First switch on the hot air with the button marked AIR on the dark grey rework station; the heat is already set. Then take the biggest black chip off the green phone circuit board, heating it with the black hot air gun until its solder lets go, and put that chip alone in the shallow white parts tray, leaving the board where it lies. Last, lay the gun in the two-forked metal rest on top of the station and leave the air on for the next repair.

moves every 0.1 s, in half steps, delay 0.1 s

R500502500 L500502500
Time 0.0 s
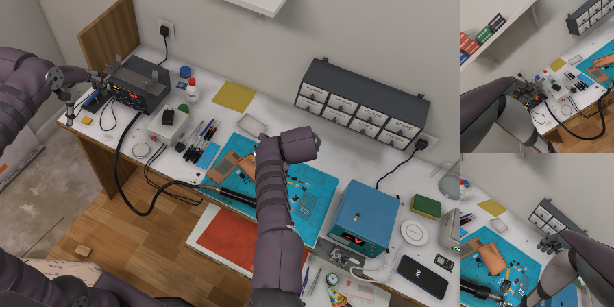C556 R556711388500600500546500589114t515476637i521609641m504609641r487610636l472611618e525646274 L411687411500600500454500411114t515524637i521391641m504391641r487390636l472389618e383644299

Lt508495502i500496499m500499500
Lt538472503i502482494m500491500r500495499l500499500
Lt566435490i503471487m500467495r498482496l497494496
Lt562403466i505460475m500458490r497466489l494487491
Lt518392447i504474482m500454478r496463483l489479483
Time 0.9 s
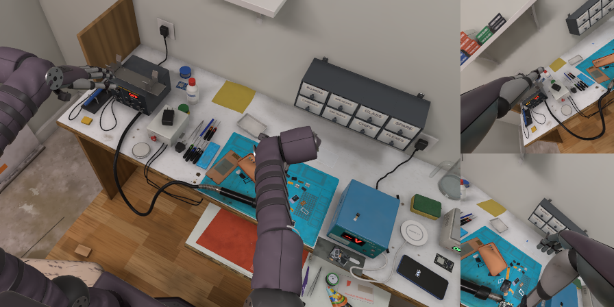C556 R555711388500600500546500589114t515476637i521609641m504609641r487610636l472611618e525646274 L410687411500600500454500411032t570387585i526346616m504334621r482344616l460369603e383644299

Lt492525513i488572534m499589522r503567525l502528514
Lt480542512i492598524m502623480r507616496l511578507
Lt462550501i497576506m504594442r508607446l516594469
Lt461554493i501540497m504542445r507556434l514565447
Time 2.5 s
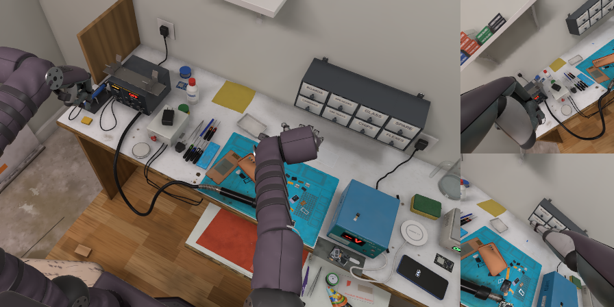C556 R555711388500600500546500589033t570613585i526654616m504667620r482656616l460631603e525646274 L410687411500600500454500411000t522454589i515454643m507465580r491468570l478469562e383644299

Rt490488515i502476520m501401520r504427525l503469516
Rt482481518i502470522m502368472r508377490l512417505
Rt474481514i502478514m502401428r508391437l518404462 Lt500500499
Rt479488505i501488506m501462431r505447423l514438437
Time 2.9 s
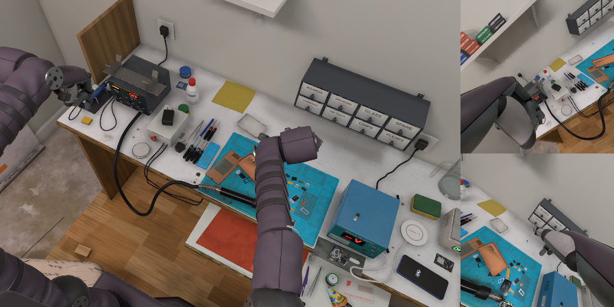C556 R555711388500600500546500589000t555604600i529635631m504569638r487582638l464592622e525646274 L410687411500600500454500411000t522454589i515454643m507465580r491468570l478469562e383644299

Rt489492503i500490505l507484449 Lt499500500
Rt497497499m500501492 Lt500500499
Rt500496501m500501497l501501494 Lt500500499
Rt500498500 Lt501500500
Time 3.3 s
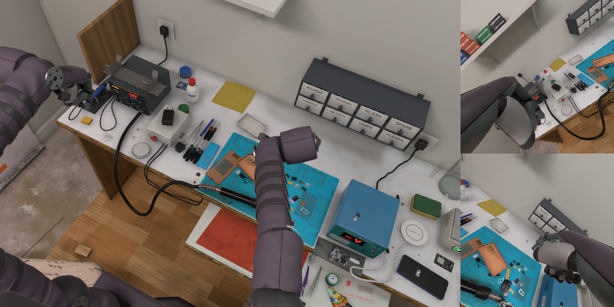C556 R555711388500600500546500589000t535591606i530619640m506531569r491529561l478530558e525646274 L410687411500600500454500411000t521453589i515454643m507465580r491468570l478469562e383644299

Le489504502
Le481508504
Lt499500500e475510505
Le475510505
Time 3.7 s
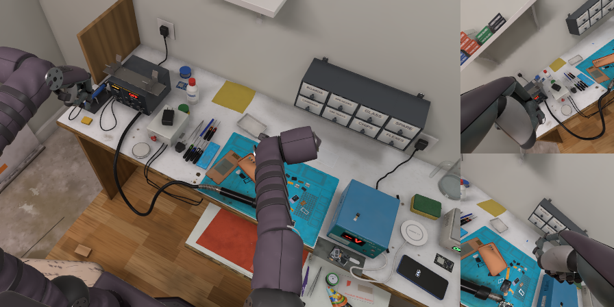C556 R555711388500600500546500589000t535589606i529618640m506532567r491529561l479530556e525646274 L410687411500600500454500411000t522454589i515454643m507465580r491468570l478469562e382644299

Le475510505
Le475510505
Le475512505
Le474512506
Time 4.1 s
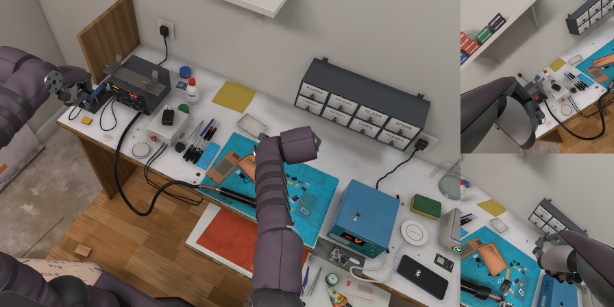C556 R555711388500600500546500589000t535589606i529618640m506532567r491529561l479530556e525646274 L410687411500600500454500411000t521453589i515454643m507465580r491468570l478469562e378646300

Le472514507
Le471516510
Le469518511
Le468520512
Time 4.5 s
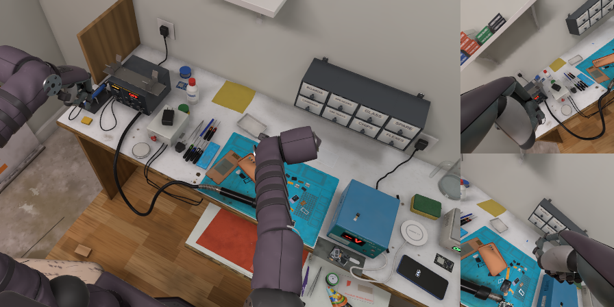C556 R555711388500600500546500589000t535589606i529618640m506532567r491529561l479530556e525646274 L410687411500600500454500411000t521453589i515454643m507465580r491468570l478469562e373648301

Le466520513
Le464522514
Le462526518
Le461528520
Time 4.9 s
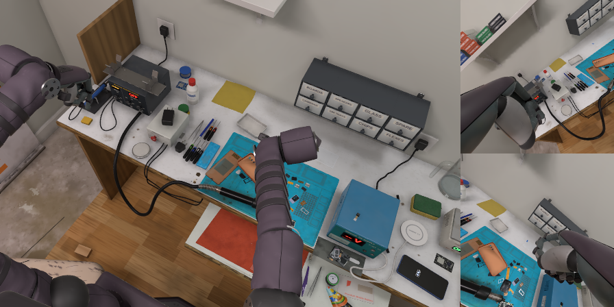C556 R555710388500600500546500589000t535589606i529618640m506532567r491529561l479530556e525646274 L410687411500600500454500411000t521453589i515454643m507465580r491468570l478469562e367652304

Le460532523
Le460534526
Le457538530
Le456542532
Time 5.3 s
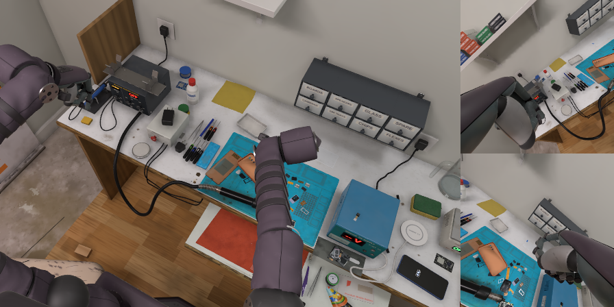C556 R555711388500600500546500589000t535589606i529618640m506532567r491529561l479530556e525646274 L410687411500600500454500411000t521453589i515454643m507465580r491468570l478469562e361657307

R502504499 Le459542533
R505510493502498499500 L500508504501496497500
R509518481504496500500 L497516511503490494500
R517532462511492498500 L495530519505482488500e485512490
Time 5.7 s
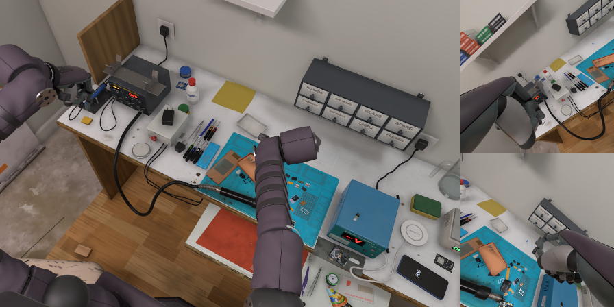C556 R555711388500600500545500589000t535589606i529618640m506532567r491529561l479530556e525646274 L410687411501600500455500411000t521453589i515454643m507465580r491468570l478469562e354663312

R523544445514488496500 L492542526508474482500e483512482
R527554431517486497500 L490554534510468478500e484510477
R529560423519484496500 L487558538512464477500e490502471
R532562421520484498500 L485560539512462477500e498496469
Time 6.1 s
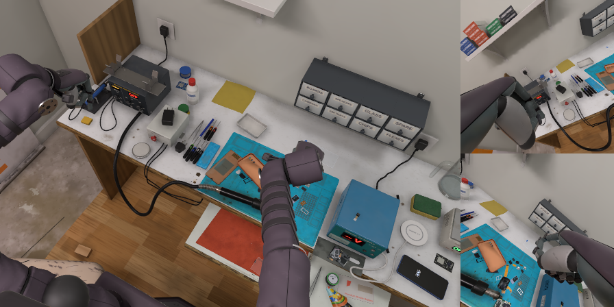C556 R559717380502600507540493591000t535589606i529618640m506532567r491529561l479530556e527644264 L410693415509600504467507406000t521453589i515454643m507465580r491468570l478469562e352665310

R529562423520484498500 L486558536512464477500
R521548441515488498500 L491546528508472482500
R513532462511492498500 L497530518506482487500
R507520480506494499500 L499518510505490493500
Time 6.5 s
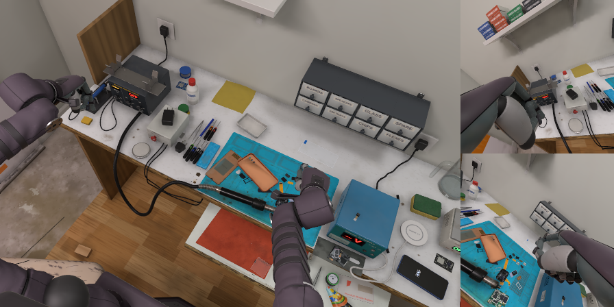C556 R564726368503598518532482593000t535589606i529618640m506532567r491529561l479530556e529644251 L408702422520597513489515402000t521453589i515454643m507465580r491468570l478469562e352664306

R506516487 L498514508504492495500
R509512488503498498500 L497512506502494496500
R509512488503498498500 L500512507501494497500
R506512487504498500500 L500512507501494497500
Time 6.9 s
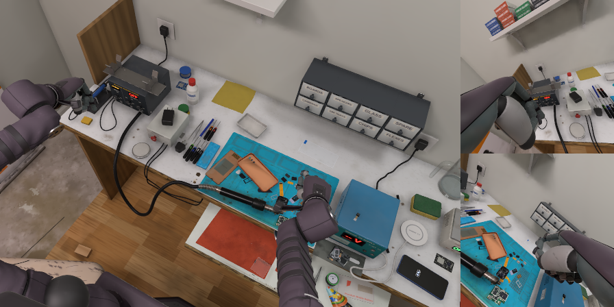C556 R565728365503598521529479593000t535589606i529618640m506532567r491529561l479530556e530644248 L408705424523596516495518402000t521453589i515454643m507465580r491468570l478469562e353663304

R502516487503496501500 L498512508502494496500
R502518487501496502500e495496499 L498512508501494495500
R505520488503496501500e487494505 L499512505501494495500
R505516488e480492509 L499512505501494495500
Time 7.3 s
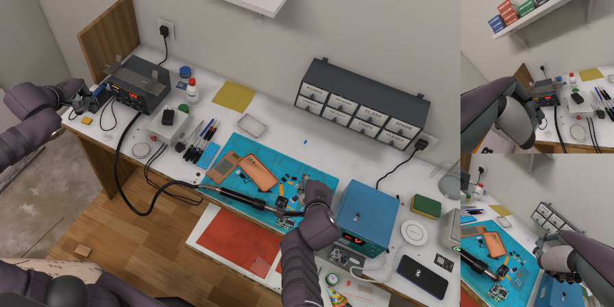C556 R566730363503597523527478594000t535589606i529618640m506532567r491529561l479530556e530644247 L407706425525595518498519402000t521453589i515454643m507465580r491468570l478469562e354662304

R507518480506496499500e479492503 L498518508503490494500
R515528461510492497500e494498482 L495530519506482490500
R522542443514490496500e529512455 L493544527509472483500
R530556432517486497500e565530429 L490552534509468481500e547466501
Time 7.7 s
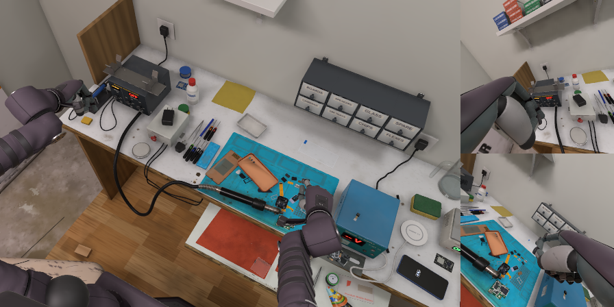C556 R566733360502597526524474594000t535589606i529618640m506532567r491529561l479530556e527643247 L407709426527594520505520402000t521453589i515454643m507465580r491468570l478469562e356660303

R529562427517486497500e586546413 L490556534510466478500e534476510
R530566425519484496500e592560400 L491560533509466476500e501502522
R530564425519484496500 L491562533510464473500
R530566425519484496500 L491562536512464472500
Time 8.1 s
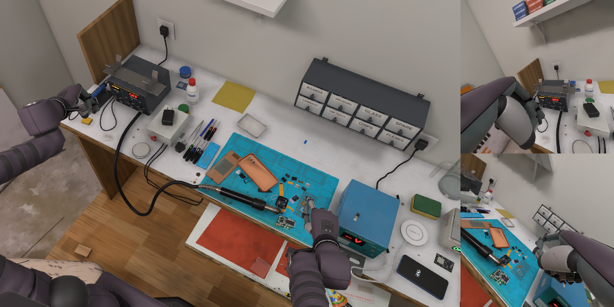C556 R571742349502593536516464592000t535589606i529618640m506532567r491529561l479530556e539649234 L405717433533589531526523406000t521453589i515454643m507465580r491468570l478469562e362655304

R529566430519484496500 L492562537513462474500
R524568442517486497500 L493564539513462474500
R518570455514488496500 L493564539513462474500
R513572467512488497500 L493564539513462474500
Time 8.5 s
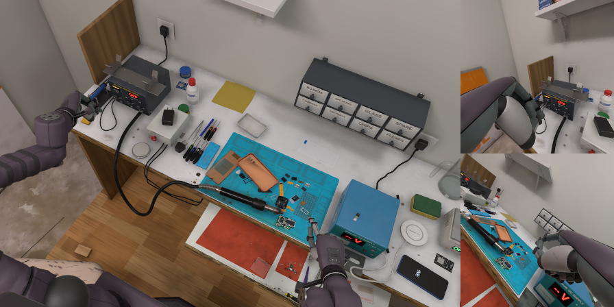C556 R576752337500589546507454589000t535589606i529618640m506532567r491529561l479530556e553666215 L404727439538581544549523416000t521453589i515454643m507465580r491468570l478469562e352666313

R508574474511490498500 L493564539513462474500e444612570
R508574479509490499500 L493564539511462475500e450624573
R507574480509492499500 L493564539511462475500e457636574
R508572482508492498500 L493564539511462475500e471640573
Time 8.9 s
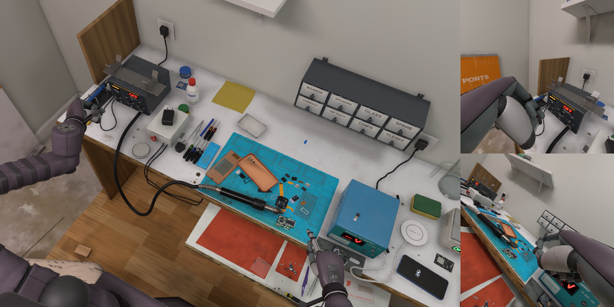C556 R578764332499585552501448585000t535589606i529618640m506532567r491529561l479530556e562684204 L402736446538572558569519430000t521453589i515454643m507465580r491468570l478469562e342684325

R506570483508494498500 L494564538511462475500e483640570
R505556485508494498500 L493566539511462475500e496626565
R503542489 L493566539511462475500
R503526494 L497566539509464476500
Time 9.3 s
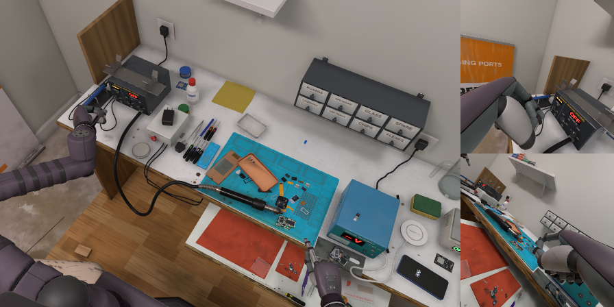C556 R578775330498583556497444583000t535589606i529618640m506532567r491529561l479530556e566704196 L401746454534563570585511448000t521453589i515454643m507465580r491468570l478469562e338707336

L501566541508466479500
L506570545507474484500
L513572550506480490500
L520574553
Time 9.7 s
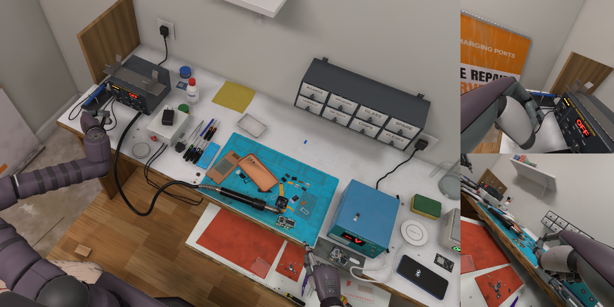C556 R579778329497582557496443582000t535589606i529618640m506532567r491529561l479530556e566711193 L400757461527555579594502466000t521453589i515454643m507465580r491468570l478469562e342722346

L526574557e544548551
L528574556499498498500e545536545
L527568554e544526544
L524554544497500499500e540524537
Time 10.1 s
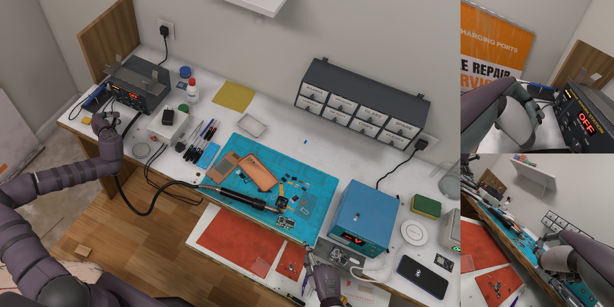C556 R579778329497582557496443582000t535589606i529618640m506532567r491529561l479530556e566712193 L404769470525553581596500471000t521453589i515454643m507465580r491468570l478469562e349731355

L517544534e528518523
L509524520e519514517
hold
hold
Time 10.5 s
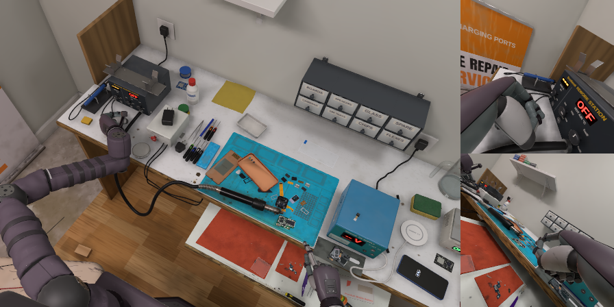C556 R579778329497582557496443582000t535589606i529618640m506532567r491529561l479530556e566711193 L407776477525554580596500471000t521453589i515454643m507465580r491468570l478469562e355734360

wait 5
R500504500
hold
hold
L501502502
hold
hold
L505506509
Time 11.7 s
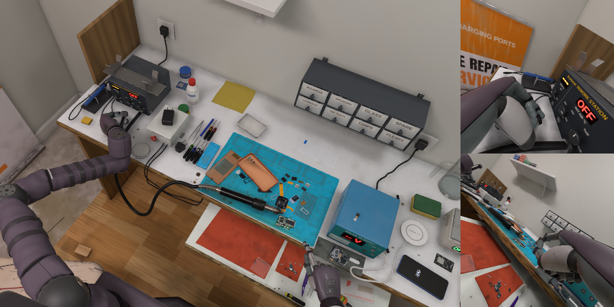C556 R579778329497582557496443582000t535589606i529618640m506532567r491529561l479530556e566711193 L407777477525554580596500471000t521453589i515454643m507465580r491468570l478469562e355734360

L509510520
L517514534
L522516545
L521514543e537504527
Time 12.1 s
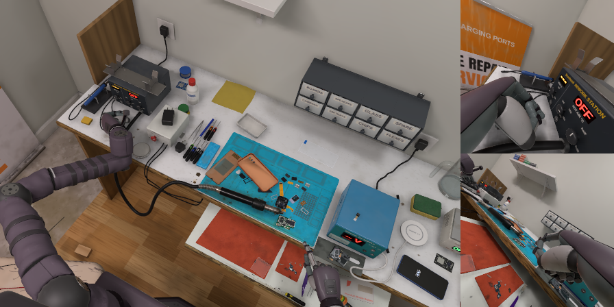C556 R579778329497582557496443582000t535589606i529618640m506532567r491529561l479530556e566711193 L408778480525554580596500471000t521453589i515454643m507465580r491468570l478469562e357735362

L518512538503500501500
L513508527
L509506520
L507502512
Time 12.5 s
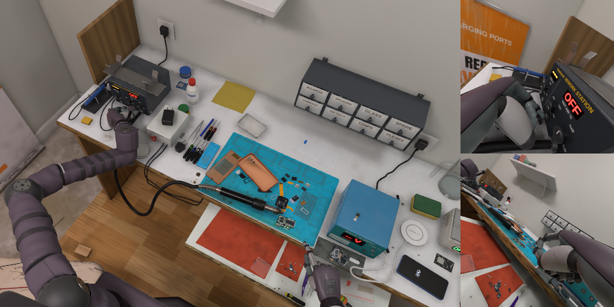C556 R579778329497582557496443582000t535589606i529618640m506532567r491529561l479530556e566711193 L412779486525554581596500471000t521453589i515454643m507465580r491468570l478469562e363737366

Li500501499
R501502502500498500500 L501500497
L495496487i500501498
L483484466i501502498
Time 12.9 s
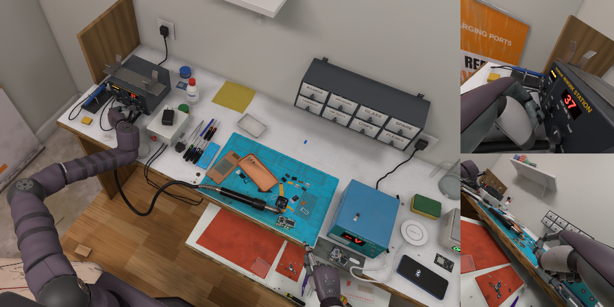C556 R579778329497582557496443582000t535589606i529618640m506532567r491529561l479530556e566712193 L412780487525554581596500471000t521453589i515455643m507465580r491468570l478469562e364737366

L470472445
L466458434
L468446433
L472446444
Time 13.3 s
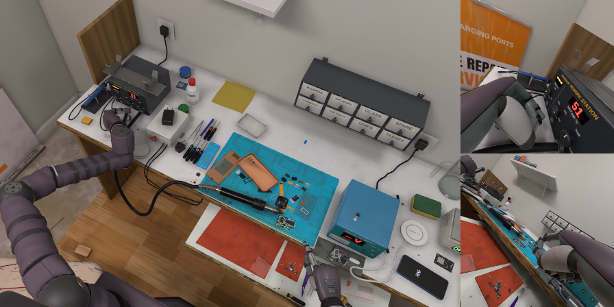C556 R579778329497582557495443582000t535589606i529618640m506532567r491529561l479530556e566714192 L408775480525553581596500471000t521453589i516457641m507465580r491468570l478469562e357734361

L478456458i500501500
L488476475
hold
hold
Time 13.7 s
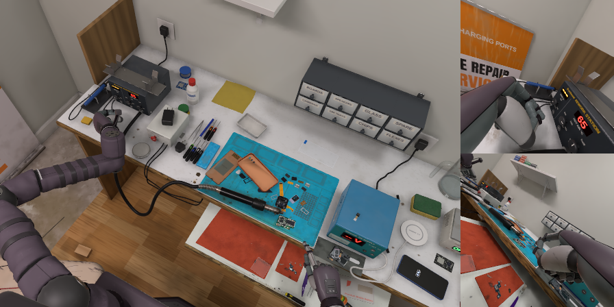C556 R579778329497582557495443582000t535589606i529618640m506532567r491529561l479530556e566714192 L404767472525553581596500471000t521453589i516458641m507465580r491468570l478469562e350729355

hold
hold
hold
hold
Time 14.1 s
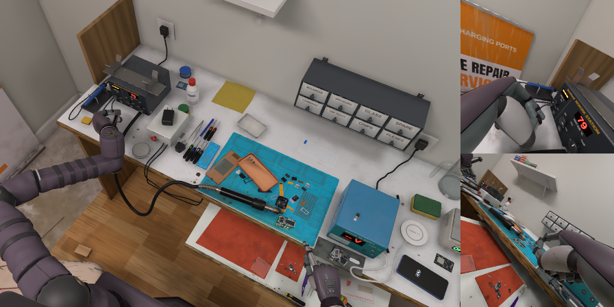C556 R579778329497582557495443582000t535589606i529618640m506532567r491529561l479530556e566714192 L404767471525553581596500471000t521453589i516458641m507465580r491468570l478469562e350729355

L501504502
hold
hold
Lt500500503i499496501m500500501
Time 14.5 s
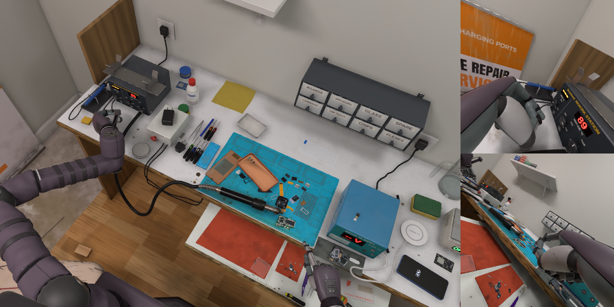C556 R579778329497582557495443582000t535589606i529618640m506532567r491529561l479530556e566714192 L404767471525553581596500471000t521453589i516458641m507465580r491468570l478469562e350729355

Lt500502518i499482504m499499508r500501506l500500501
Lt497522544i500459505m498488537r499496530l500504518
Lt495557547i503446501m496448557r497471556l495489549
Lt494567527i503457497m498436547r496434557l493448560
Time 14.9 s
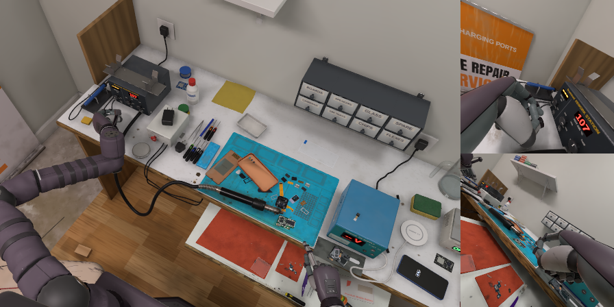C556 R579778329497582557495443582000t535589606i529618640m506532567r491529561l479530556e566714192 L404767471525553581596500471000t521456610i515439645m506464593r491470580l478470567e350729355

Li504478497r497429534l491424538
Lt499520497i504487497m501479503r500459510l499438508
Li503493498m500486500r500483499l502467492
Lr500491499l503487494
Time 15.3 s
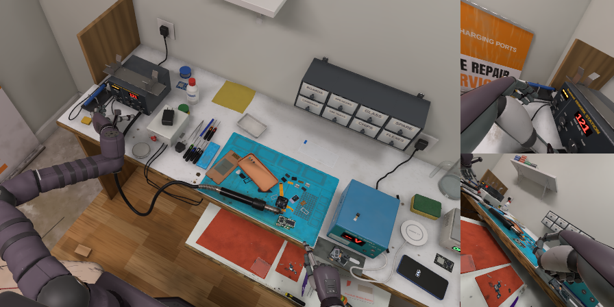C556 R579778329497582557495443582000t535589606i529618640m506532567r491529561l479530556e566714192 L404767471525553581596500471109t515522638i520396642m504401640r487399637l469402624e350729355

Lt500501499m500492500
hold
hold
Lt500500501
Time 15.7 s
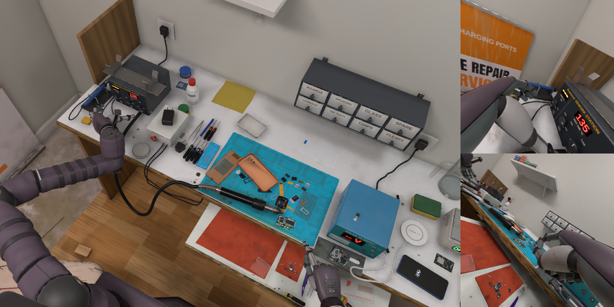C556 R579778329497582557495443582000t535589606i529618640m506532567r491529561l479530556e566714192 L404767471525553581596500471114t515524637i521391641m504391641r487390636l472389618e350729355

hold
L499500498500502500500t500481503i500512500m500512500r500512500l500509503
L501496495499506503500t500484502l500511502
L504486486497512506500t500487502i500512500m500512500r500512500l500512501
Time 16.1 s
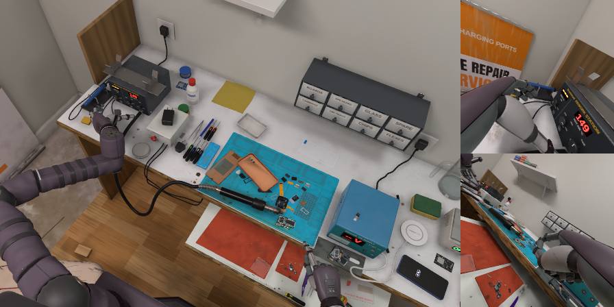C556 R579778329497582557495443582000t535589606i529618640m506532567r491529561l479530556e566714192 L404767471525553581596500470113t515521638i521393641m504393641r487392636l472391619e350729355

L506476478494518510500t500496500i500512500m500512500r500512500l500511500
L509466467492526514500i500512500m500512500r500512500l500512500
L508458458491532517500i500512500m500512500r500512500l500512500e470428457
L512452453491538519500t500496498i500512500m500512500r500512500l500511500e464430447
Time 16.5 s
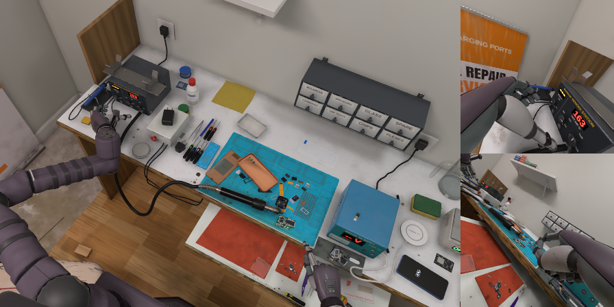C556 R579778329497582557495443582000t535589606i529618640m506532567r491529561l479530556e566714192 L405764468529557577592504462080t515506642i521411641m504411641r487410636l472408621e347724352

L511450452490540522500t500489500i500505500m500505500r500505500l500505500e465444444
L511448452490542522500t500488500i500505500m500505500r500505500l500504500e468450442
L511446452490542522500t500495500i500501500m500501500
L513446451490542522500t500497500i500506499m500504499
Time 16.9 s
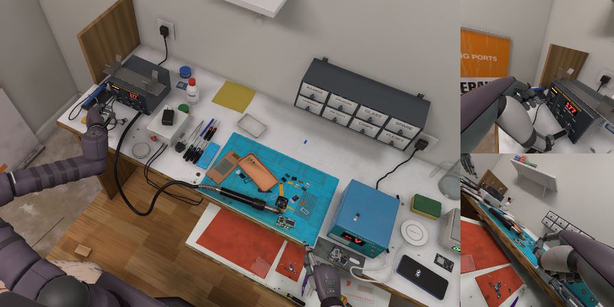C556 R579778329497582557495443582000t535589606i529618640m506532567r491529561l479530556e566714192 L407755459538565566581512442062t515498640i521421641m504420641r487420636l472418621e341714343

L513448451488540523500i500501500m500501500
L516448451488540523500t500495500i500503500m500502500
L516448451488540523500t500485499i500507499m500504499
L520450451489542520500t500499500i500499500m499500500
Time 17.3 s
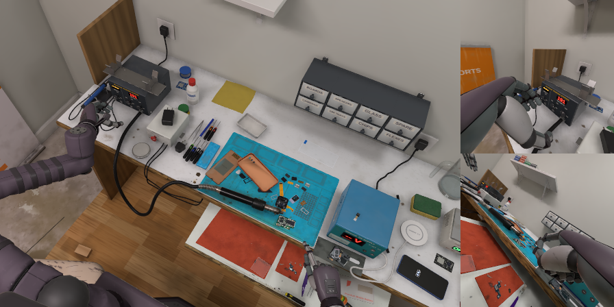C556 R579778329497582557495443582000t535589606i529618640m506532567r491529561l479530556e566714192 L409746450543574552563517424056t515494640i521424641m504423640r487422636l472420621e339700333

L526450450489542520500m500499500e533386441
L534452448489542520500e548380444
L542452445488540523500e565374446
L548454444488540523500e581374448
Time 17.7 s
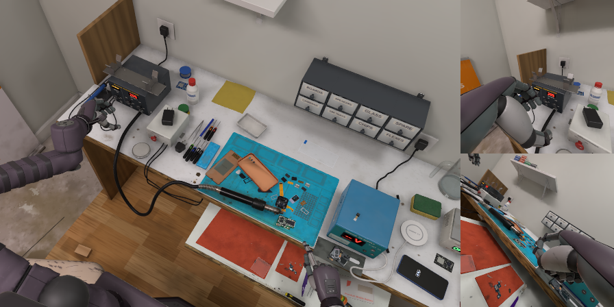C556 R579778329497582557495443582000t535589606i529618640m506532567r491529561l479530556e566714192 L413738441544582537540519410054t515492640i521424640m504424640r487422636l472420621e343682324

L553454444488540523500
L556456444488540523500
L557460443490540522500
L558460445490540522500
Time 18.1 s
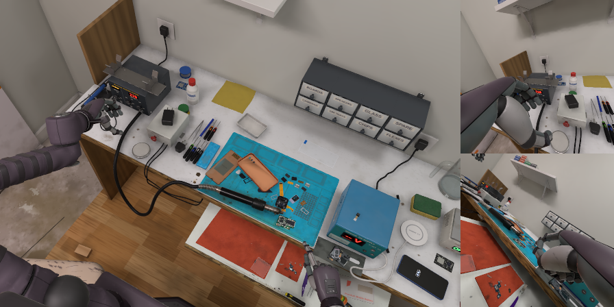C556 R579778329497582557495443582000t535589606i529618640m506532567r491529561l479530556e566714192 L421730430539590521516516403055t515493640i521423640m504423640r487422636l472420621e357661315

L559462442489542520500
L556462444487540521500
L550466447488536519500
L540472458491528517500
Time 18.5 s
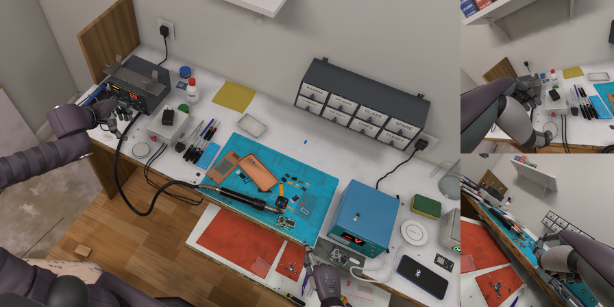C556 R579778329497582557495443582000t535589606i529618640m506532567r491529561l479530556e566714192 L430723420531595508491511401055t515493640i521423640m504423640r487422636l472420621e360658312

L528482469493522511500
L518490483495514507500
L509496492
hold
